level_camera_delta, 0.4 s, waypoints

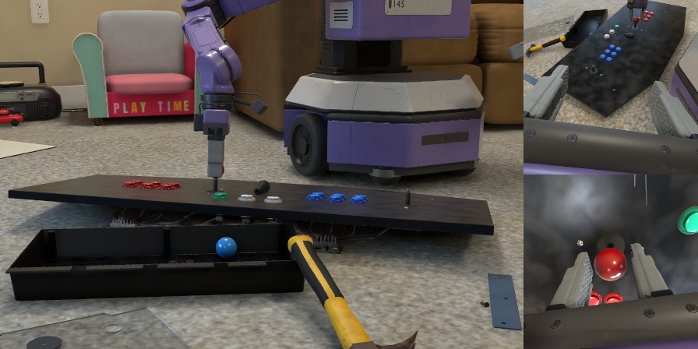R -95 294 1370, -4 99 -12, 1 -12 -99, 47. L 566 49 1472, -89 32 -33, -22 33 92, 94. Camera 389, 0 22 98, 100 1 0

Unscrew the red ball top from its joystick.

R500501500497587490465 L500500500
